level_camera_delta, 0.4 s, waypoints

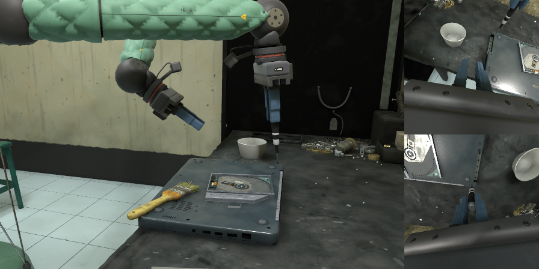R 160 150 793, 11 99 -1, -12 2 99, 14. L -8 193 904, 81 58 -11, -13 0 -99, 16. Camera 292, 0 24 97, 100 0 0

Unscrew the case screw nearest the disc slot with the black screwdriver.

R500500501514603500486 L500500500
